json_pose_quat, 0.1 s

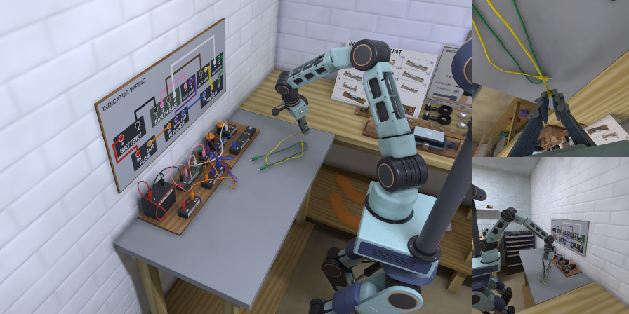R 402 -374 74, -28 -35 -90, 75 -66 3, 11. Base. Camera 147 967 1009, 31 -71 -63, -92 -40 0
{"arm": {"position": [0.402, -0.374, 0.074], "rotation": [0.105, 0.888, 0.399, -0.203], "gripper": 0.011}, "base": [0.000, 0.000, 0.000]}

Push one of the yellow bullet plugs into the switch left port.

{"arm": {"position": [0.419, -0.366, 0.113], "rotation": [0.076, 0.912, 0.382, -0.127], "gripper": 0.000}}
